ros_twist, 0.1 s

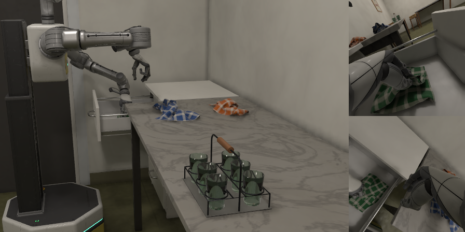R 533 98 932, -24 0 -97, 97 3 -24, 29, tips 15 28 134, 26 74 135, 7 74 136, -11 43 71. L 454 262 666, -17 -21 -96, -18 97 -18, 0, tips 16 -37 135, 27 -52 135, 9 -54 137, -12 -46 60. Base. Camera 125 -2123 1319, 26 93 -26, 96 -27 0

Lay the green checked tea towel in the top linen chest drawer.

right_twist: {linear: {x: 0.000, y: 0.000, z: 0.000}, angular: {x: 0.00, y: 0.00, z: 0.00}}
right_gripper: {position: 0.029}
right_thumb: {thumb_x: 0.000, thumb_y: 0.000, thumb_z: 0.000}
right_index: {index_x: 0.000, index_y: 0.000, index_z: 0.000}
right_middle: {middle_x: 0.000, middle_y: 0.000, middle_z: 0.000}
right_ring: {ring_x: 0.000, ring_y: 0.000, ring_z: 0.000}
left_twist: {linear: {x: -0.005, y: 0.046, z: -0.039}, angular: {x: -0.19, y: 0.03, z: 0.01}}
left_gripper: {position: 0.000}
left_thumb: {thumb_x: 0.000, thumb_y: 0.000, thumb_z: 0.000}
left_index: {index_x: 0.000, index_y: 0.000, index_z: 0.000}
left_middle: {middle_x: 0.000, middle_y: 0.000, middle_z: 0.000}
left_ring: {ring_x: 0.000, ring_y: 0.000, ring_z: 0.000}
cmd_vel: {linear: {x: 0.000, y: 0.000}, angular: {z: 0.00}}
